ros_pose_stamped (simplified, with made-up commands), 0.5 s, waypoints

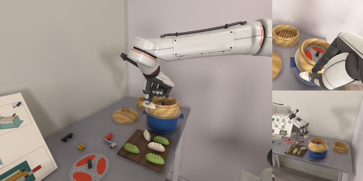R 574 81 205, 31 -11 -94, -5 -99 10, 0, tips 21 51 177, 24 72 178, 9 62 97, -14 58 86, -30 57 78. Base. Camera 228 555 428, 65 -70 -29, -73 -68 0
pose: {position: {x: 0.5736, y: 0.0808, z: 0.2047}, orientation: {x: 0.986, y: -0.018, z: 0.160, w: 0.053}}
gripper: {position: 0.0000}
thumb: {thumb_x: 0.0214, thumb_y: 0.0506, thumb_z: 0.1772}
index: {index_x: 0.0237, index_y: 0.0721, index_z: 0.1779}
middle: {middle_x: 0.0091, middle_y: 0.0620, middle_z: 0.0975}
ring: {ring_x: -0.0141, ring_y: 0.0579, ring_z: 0.0862}
little: {little_x: -0.0301, little_y: 0.0568, little_z: 0.0783}
base: {forward: 0.0000, left: 0.0000, turn_left: 0.000}

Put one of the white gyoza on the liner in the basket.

pose: {position: {x: 0.5725, y: -0.0757, z: 0.2420}, orientation: {x: 0.984, y: -0.059, z: 0.156, w: 0.053}}
thumb: {thumb_x: 0.0216, thumb_y: 0.0571, thumb_z: 0.1755}
index: {index_x: 0.0235, index_y: 0.0715, index_z: 0.1775}
middle: {middle_x: 0.0091, middle_y: 0.0619, middle_z: 0.0979}
ring: {ring_x: -0.0143, ring_y: 0.0582, ring_z: 0.0857}
little: {little_x: -0.0301, little_y: 0.0570, little_z: 0.0791}
base: {forward: 0.0001, left: 0.0000, turn_left: 0.000}
